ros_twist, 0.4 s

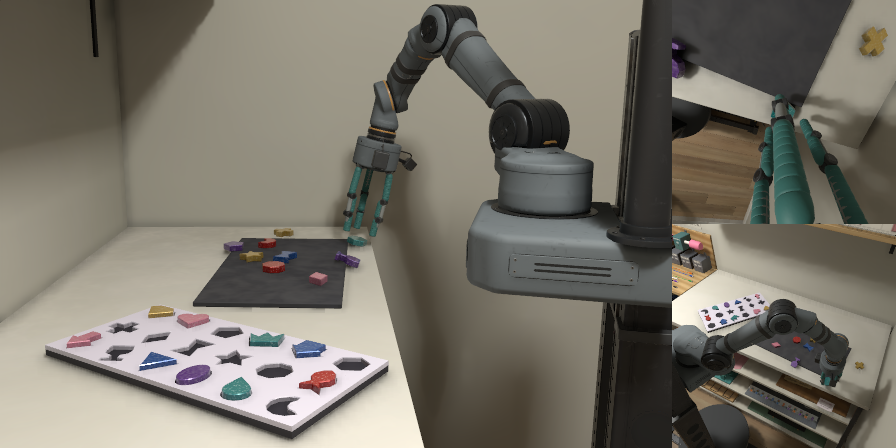R 452 -434 866, 21 7 -98, 97 -16 20, 54. Base. Camera 73 1086 1197, 27 -94 -20, -96 -28 0

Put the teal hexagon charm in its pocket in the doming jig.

twist: {linear: {x: 0.009, y: 0.004, z: -0.046}, angular: {x: -0.05, y: -0.01, z: 0.01}}
gripper: {position: 0.034}
cmd_vel: {linear: {x: 0.000, y: 0.000}, angular: {z: 0.000}}
